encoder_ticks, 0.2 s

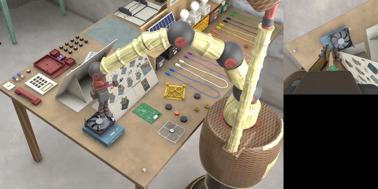R joints -33 30 26 71 0 53 -34, 599 373 999, -1 -1 -100, 93 -38 0, 8. Torso joints 278. Base. Camera -302 1209 2323, 44 -56 -70, -79 -61 0
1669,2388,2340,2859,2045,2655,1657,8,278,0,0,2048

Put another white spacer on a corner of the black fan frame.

1652,2429,2325,2817,2049,2666,1672,0,278,0,0,2048
